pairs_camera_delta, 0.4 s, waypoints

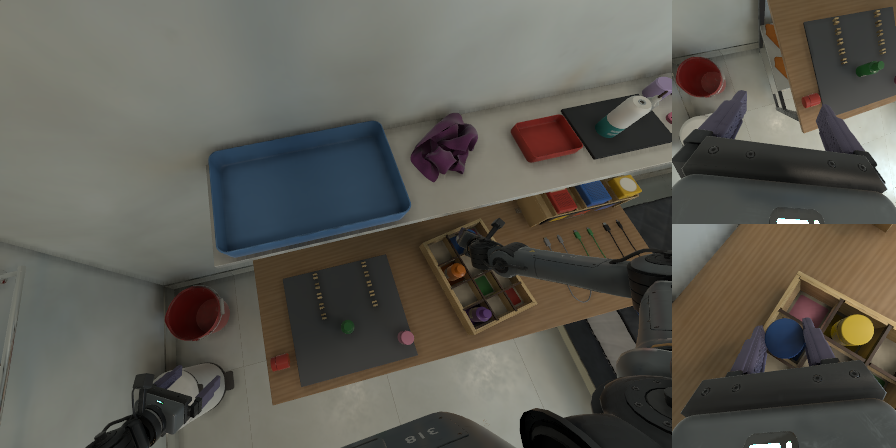R 466 40 965, 26 -22 94, 90 41 -16, 49. L -336 371 667, 20 -11 97, 97 15 -18, 94. Base. Head -17 69. Camera 1037, 0 -36 -93

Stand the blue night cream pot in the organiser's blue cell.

R: position x=+0 y=+12 z=+28 rotation rx=-0.4 ry=+0.0 rz=+0.0 grip=-6 | L: position x=+0 y=+0 z=+0 | head pan=+0.1 tilt=+0.0
